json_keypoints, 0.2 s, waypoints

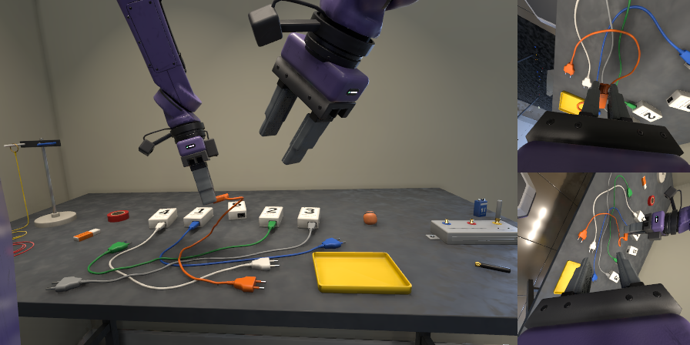R 412 138 260, 4 63 -77, 3 77 64, 46. L 432 370 137, 11 -23 -97, 56 81 -13, 19. Camera 136 -117 287, 66 73 -18, 74 -67 -4
{"right": {"points": [407.0, 62.0, 353.1, 410.7, 112.5, 239.4, 413.0, 163.7, 281.5]}, "left": {"points": [418.3, 398.5, 252.5, 443.1, 386.2, 134.1, 421.1, 354.4, 139.2]}}

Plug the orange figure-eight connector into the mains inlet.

{"right": {"points": [404.5, 63.7, 334.4, 409.3, 127.9, 228.5, 411.6, 170.6, 272.3]}, "left": {"points": [417.0, 392.9, 259.1, 436.6, 367.0, 143.2, 422.3, 353.2, 145.6]}}
